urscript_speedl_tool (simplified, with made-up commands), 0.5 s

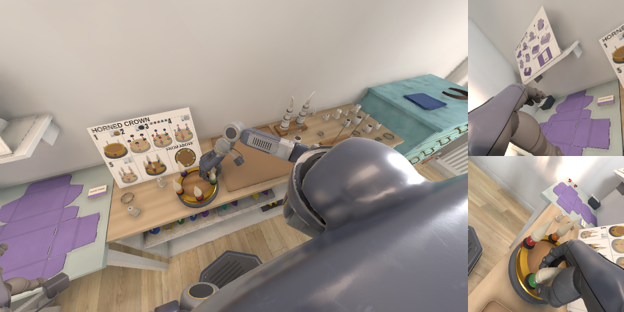R -94 587 351, 1 100 0, -92 1 -40, 20, tips 15 29 124, 23 64 125, 6 63 125, -9 41 57, -21 40 52. L -484 433 21, -46 82 33, 67 57 -49, 96, tips 15 12 123, 21 -106 124, 4 -106 125, -13 -107 122, -28 -104 102. Base. Head -37 52. Camera 697, 0 78 62, 100 0 0

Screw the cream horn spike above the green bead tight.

right: speedl(in_tool([0.000, 0.000, 0.000, 0.00, 0.01, 1.93]), a=5)
right: rq_move(240)
right: set_thumb([0.000, 0.000, 0.000])
right: set_index([0.000, 0.000, 0.000])
right: set_middle([0.000, 0.000, 0.000])
right: set_ring([-0.001, 0.002, -0.001])
right: set_little([0.000, 0.000, 0.000])
left: speedl(in_tool([0.000, 0.000, 0.000, 0.00, 0.00, 0.00]), a=5)
left: rq_move(0)
left: set_thumb([0.000, 0.000, 0.000])
left: set_index([0.000, 0.000, 0.000])
left: set_middle([0.000, 0.000, 0.000])
left: set_ring([0.000, 0.000, 0.000])
left: set_little([0.000, 0.000, 0.000])
set_base([0.000, 0.000, 0.000])
set_head([0.00, 0.00])
